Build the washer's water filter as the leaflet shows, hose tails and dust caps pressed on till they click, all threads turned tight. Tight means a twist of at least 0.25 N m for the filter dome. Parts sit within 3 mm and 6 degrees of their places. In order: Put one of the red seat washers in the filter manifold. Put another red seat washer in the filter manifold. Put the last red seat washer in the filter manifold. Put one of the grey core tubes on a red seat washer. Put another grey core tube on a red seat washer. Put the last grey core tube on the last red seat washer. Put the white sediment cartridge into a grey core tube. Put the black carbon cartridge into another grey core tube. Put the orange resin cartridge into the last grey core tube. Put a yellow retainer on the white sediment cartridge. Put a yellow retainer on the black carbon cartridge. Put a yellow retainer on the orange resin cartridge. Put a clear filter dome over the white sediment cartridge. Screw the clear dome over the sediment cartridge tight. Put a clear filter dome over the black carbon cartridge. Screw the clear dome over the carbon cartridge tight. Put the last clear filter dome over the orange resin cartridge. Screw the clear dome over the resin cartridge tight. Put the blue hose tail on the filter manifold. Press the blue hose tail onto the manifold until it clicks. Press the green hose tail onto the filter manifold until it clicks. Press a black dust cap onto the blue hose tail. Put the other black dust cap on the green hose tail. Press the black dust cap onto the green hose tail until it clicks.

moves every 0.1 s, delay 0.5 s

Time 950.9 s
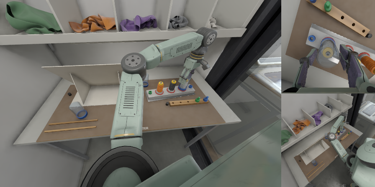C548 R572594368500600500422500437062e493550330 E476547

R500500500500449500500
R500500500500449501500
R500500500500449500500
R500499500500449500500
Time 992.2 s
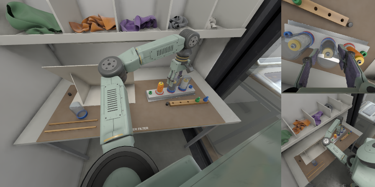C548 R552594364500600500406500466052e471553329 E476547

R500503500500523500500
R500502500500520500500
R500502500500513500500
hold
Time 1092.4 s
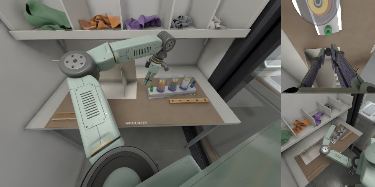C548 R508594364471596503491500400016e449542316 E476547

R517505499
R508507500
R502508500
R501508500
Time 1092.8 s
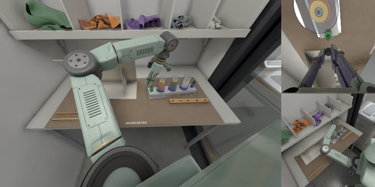C548 R513594363471596503491500400016e451542317 E476547

hold
hold
hold
hold
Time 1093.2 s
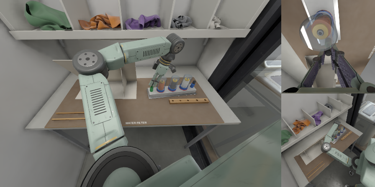C548 R519596363470595503491500400016e456543320 E476547

R499505502
R498503503
R497503502
R497503500
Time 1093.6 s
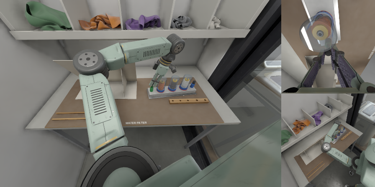C547 R519596363470595503491501400016e457543321 E476547

R497503499
R497503498
R499503498
R500503498
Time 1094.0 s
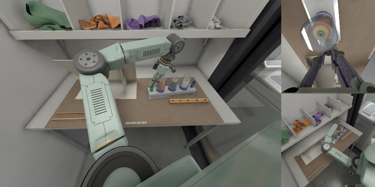C547 R519596363471596502491500400016e457543321 E476547

R501503499
R501503500
R501503502
R500503503
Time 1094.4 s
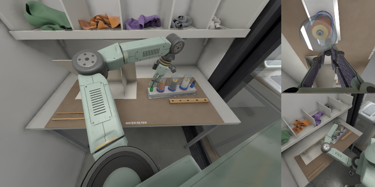C548 R519596363471596503491501400016e456543320 E476547

R499502503
R498500502
hold
hold
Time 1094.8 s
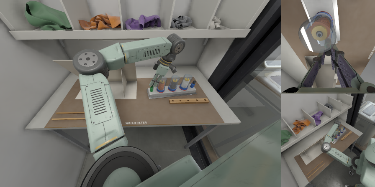C548 R519596363471596503491500400016e457543320 E476547

R498500501
hold
hold
R499502501
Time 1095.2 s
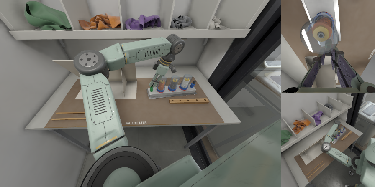C548 R519597363471596502491500400016e457544321 E476547

R500504500
R500504500
hold
hold
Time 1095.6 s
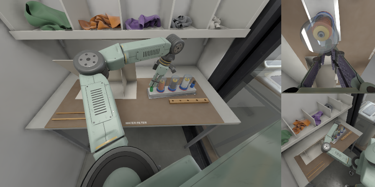C548 R519597363471596502491500400016e457544321 E476547

R499506501
R499509501
R499513501
R498517501
R497520501
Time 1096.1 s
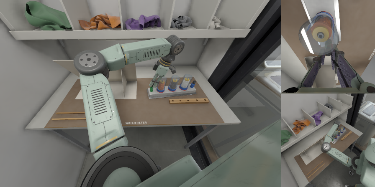C548 R519598363471596503491500400016e457544321 E476547

R497522501
R497522502
hold
hold
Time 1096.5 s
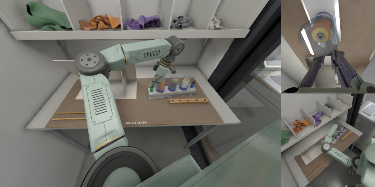C547 R519598364470595503491501400016e457544321 E476547

hold
R498514501
R499509500
R499504500
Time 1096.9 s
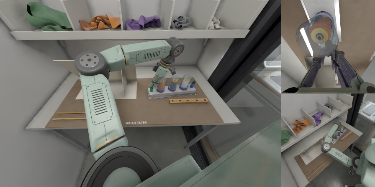C547 R519599364470595504491501400016e457545322 E476547

R500500500
hold
hold
R499500500500500501514
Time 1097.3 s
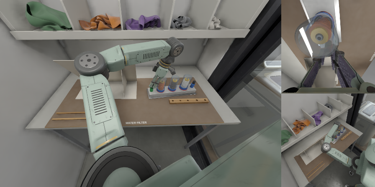C547 R519599363471596503491501400016e456545321 E476547

hold
R500500500
hold
hold
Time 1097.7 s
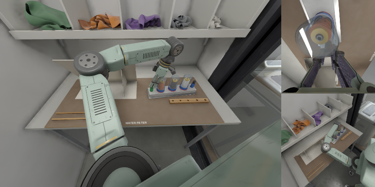C548 R519599363471596503491500400016e456544321 E476547

hold
R500500500500500499500
R499500500500500496500
R499501500499500493500
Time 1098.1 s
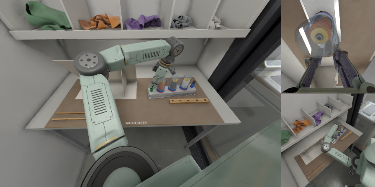C548 R519599363470595503491500400030e456544321 E476547

R499501500499500491500
R499501500499500490500
R498501500499500490500
R499501500499500490500
R499501501499500490500
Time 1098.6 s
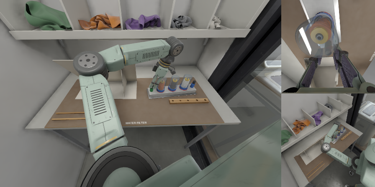C548 R519599363473596503491500400030e455545320 E476547

R498501501499500492500
R499501500500500494500
R500500500500500496500
hold
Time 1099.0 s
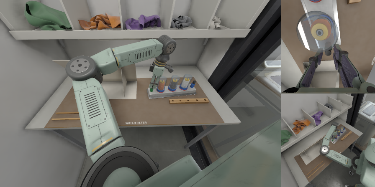C548 R518600363486599501491500400030e448548318 E476547

R500500500
hold
hold
R500500500500500500480
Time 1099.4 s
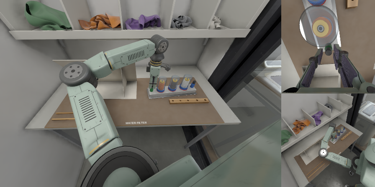C548 R518600363498600500491500400030e443552316 E476547

hold
hold
hold
hold
hold
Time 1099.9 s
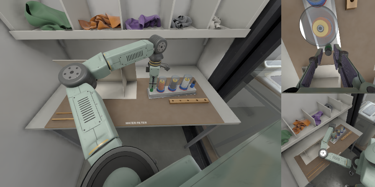C548 R518600363500600500491500400030e442553316 E476547

hold
hold
hold
hold
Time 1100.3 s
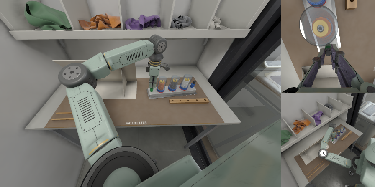C548 R518600363500600500491500400016e442553316 E476547

hold
hold
R500504500
R500508500
R500512500
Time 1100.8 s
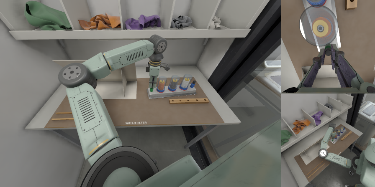C548 R518600363500600500491500400016e442553316 E476547

R500516500
R500519500
R500521500
hold
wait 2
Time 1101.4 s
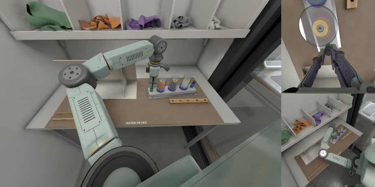C547 R518600364500600501491501400016e442553316 E476547

hold
R500512500
R500508500
R500503500
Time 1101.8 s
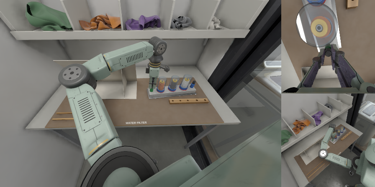C547 R518601364500600501491501400016e442554316 E476547

R500499500
R500498500
hold
hold
hold
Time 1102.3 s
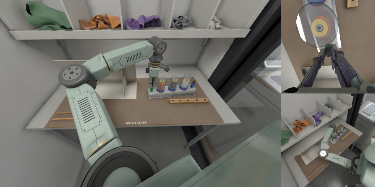C547 R518601363500600501491501400016e442553316 E476547

hold
R500496499
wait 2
R500496500500500500514
hold
R500496500
hold
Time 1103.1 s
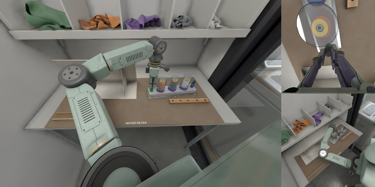C548 R518601363500600500491500400016e442553315 E476547

R500501500
hold
hold
hold
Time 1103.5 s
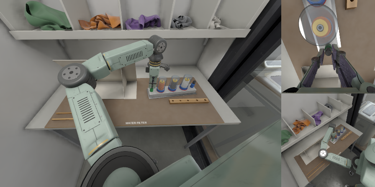C548 R518600363500600500491500400024e442553316 E476547

hold
hold
R500502500
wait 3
R500493500
R500483499
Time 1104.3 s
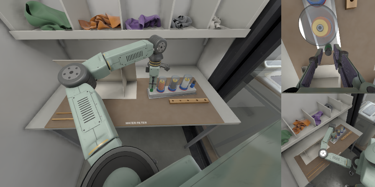C548 R518600363500600500491500400030e442553316 E476547

R499469495
R498459490
R496454484
R495455480499500500540
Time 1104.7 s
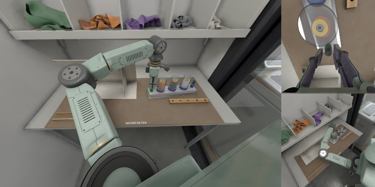C548 R518600363500600500491500400030e442553316 E476547

R496459480499500500540
R497464483500500500540
R498474488500500501540
R498484493499500501540
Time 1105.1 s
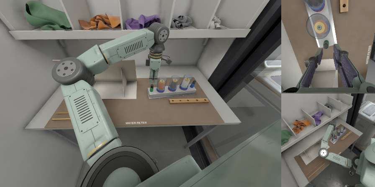C548 R517586360500600500491500400030e442547314 E476547

R499494497499500500540
R500498499
hold
hold
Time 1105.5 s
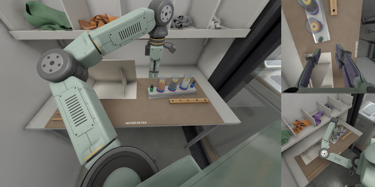C548 R515569352500600500491501400046e442538309 E476547

hold
hold
hold
hold
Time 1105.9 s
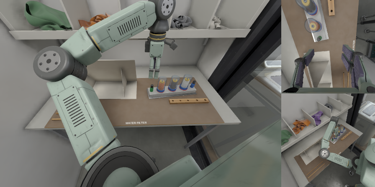C548 R515566351500600500491500400081e442536308 E476547

hold
hold
hold
hold
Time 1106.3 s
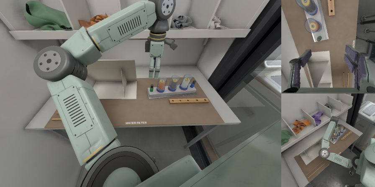C548 R515566351500600500491500400090e442536308 E476547

hold
hold
hold
hold
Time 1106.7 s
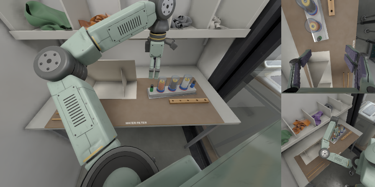C548 R515566351500600500491500400090e442536308 E476547

done
